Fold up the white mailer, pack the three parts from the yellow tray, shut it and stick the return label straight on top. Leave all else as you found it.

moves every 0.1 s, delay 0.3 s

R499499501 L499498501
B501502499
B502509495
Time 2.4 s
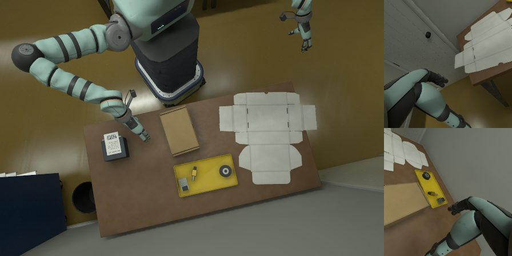C583 R448754282500600500559500419081t513490603i518589604m503590605e369690332 L620764383500600500441500581081t513510603i518411604m503411605e588749467

B504518490
B506527486
B509535482
R503497502 L503501502 B511542477
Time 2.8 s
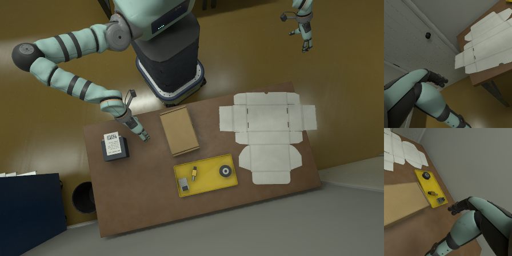C583 R448754283500600500558500418081t513490603i518589604m503590605e370690333 L621763381500600500442500581081t513510603i518411604m503411605e590749467

B513548474
B514554471
B515559468
B516563466
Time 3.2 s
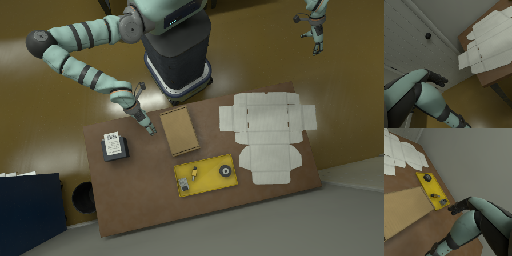C583 R456754290500600500553500415081t513490603i518589604m503590605e380690343 L635764378500600500447500585081t513510603i518411604m503411605e606749465

B517564465
B518566465
B518566465
B517564465
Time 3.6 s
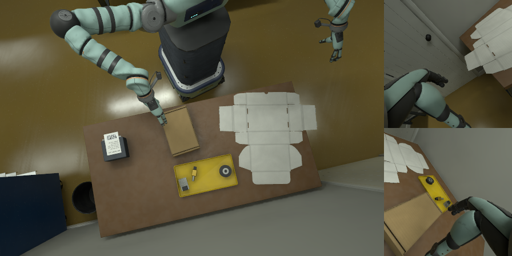C583 R469754301500600500544500410081t513490603i518589604m503590605e397690361 L656763370500600500456500590081t513510603i518411604m503411605e635749460

B516562466
B515558468
B514553471
B512547475
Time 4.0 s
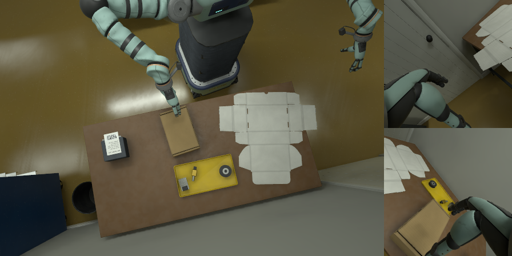C583 R484754311500600500534500406081t513490603i518589604m503590605e419690378 L677764359500600500466500594081t513510603i518411604m503411605e666749450

B511541478
B509534482
B506525486
B504517491
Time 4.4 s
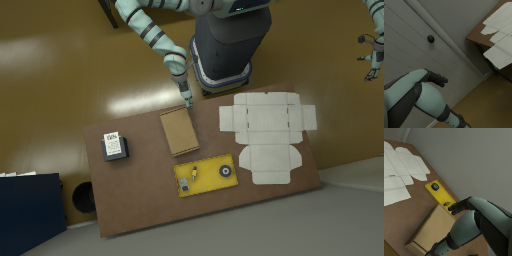C583 R497754317500600500526500403081t513490603i518589604m503590605e439690391 L693764349500600500474500597081t513510603i518411604m503411605e691749440

B502508496
hold
hold
hold
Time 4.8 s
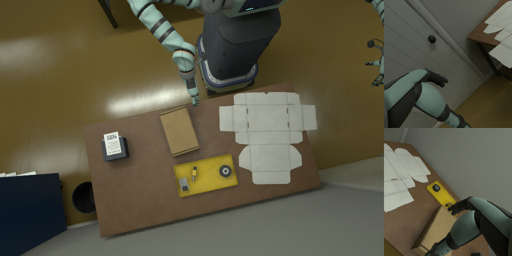C583 R503754320500600500522500402081t513490603i518589604m503590605e449690396 L700764344500600500478500597081t513510603i518411604m503411605e703748435

hold
hold
hold
hold
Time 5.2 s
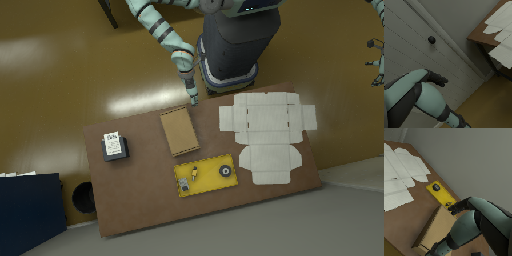C583 R502754320500600500522500402081t513490603i518589604m503590605e449690396 L699763344500600500478500597081t513510603i518411604m503411605e703749434

hold
R499497501 L499497501e501494501
R499490502e501490500 L499490502e505471508
R499481503499500500500e502479500 L500480502499500500500e507449512
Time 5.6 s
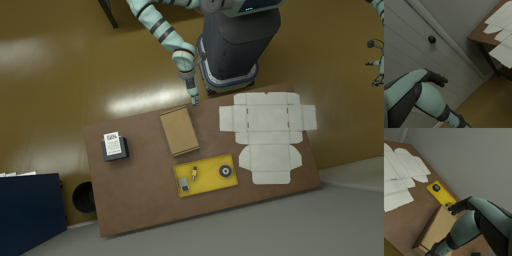C583 R502754320500600500522500402081t513490603i518589604m503590605e449690396 L700764344500600500478500597081t513510603i518411604m503411605e703749434

R499475503e500476499 L500474503e504441511
R499473502e498478498 L499472503e502443507
R499475501e497483497 L499474501e500452503
R500478499e496488496 L500478499e499461501
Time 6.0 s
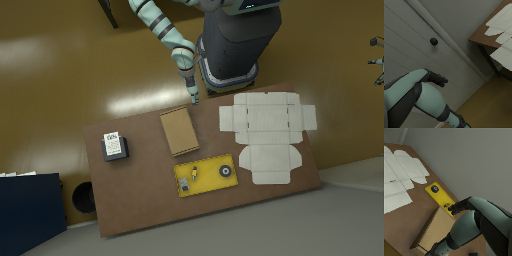C583 R502748320500600499522499402081t513490603i518589604m503590605e450685397 L700758344500600500478500597081t513510603i518411604m503411605e705736438

R500483499e495492495 L501483499e499468500
R500491499e493497493 L501491500e498476500
R500497500501500500500e496501494 L500498501500500500500e499488499
Re499503497 Le499497498
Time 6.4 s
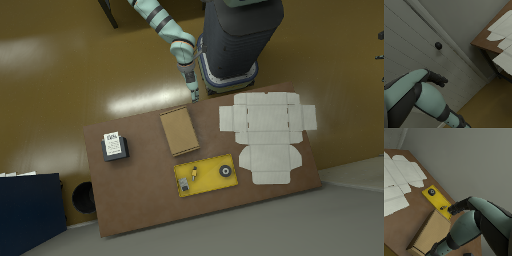C583 R502738320500600499522499402081t513490603i518589604m503590605e449676397 L699747344500600500478500597081t513510603i518411604m503411605e706714440

hold
R500497500499500500500 L500496500500500500500
hold
R506505499500500500500 L493503496
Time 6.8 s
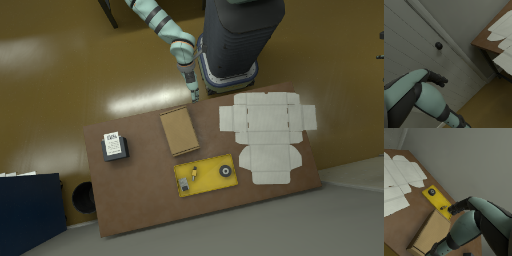C583 R502737320500600501522501402081t513490603i518589604m503590605e447676395 L700747344500600500478500597081t513510603i518411604m503411605e705707440

R518519492501501500500 L479514483501502500500
R528529484501503500500 L469521471501503500500
R532533480501503500500 L466524466501503500500
R533533482501503500500 L466525467501503500500
